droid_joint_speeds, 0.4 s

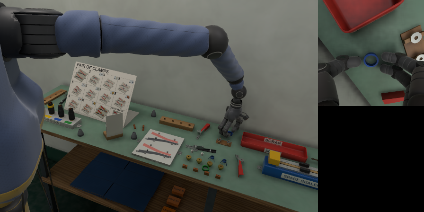R joints 77 82 -124 53 -49 24 -48, 414 -1079 6, 0 0 -100, -49 87 0, 41, tips 0 -33 159, 15 31 160, -15 31 161. Torso joints 843. Base. Camera -735 -443 863, 85 -16 -49, -16 -99 6

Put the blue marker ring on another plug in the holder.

[-0.01, 0.00, 0.00, 0.00, 0.01, 0.00, 0.00, 0.77, 0.000, 0.018, 0.000, 0.000, -0.009, -0.002, 0.000, -0.013, -0.002, 0.000, 0.000, 0.000, 0.000]
